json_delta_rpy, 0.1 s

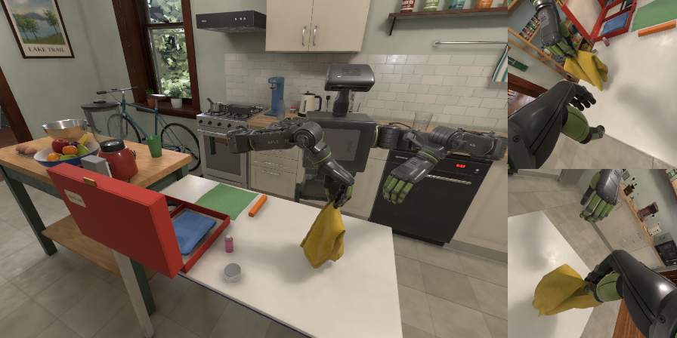R 481 -58 1071, 15 -2 -99, 4 100 -1, 0, tips 15 37 125, 22 51 126, 5 50 126, -13 47 122, -28 49 109. L 378 156 1052, 0 0 -100, -47 89 0, 46, tips 15 -16 124, 21 -77 125, 4 -78 125, -13 -78 122, -28 -80 109. Base. Camera 1088 -211 1469, -88 -14 -45, -17 99 1

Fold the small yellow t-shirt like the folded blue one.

{"right": {"position": {"x": 4.6, "y": -1.9, "z": 0.9}, "rotation": {"roll": 0.5, "pitch": 0.0, "yaw": -3.5}}}
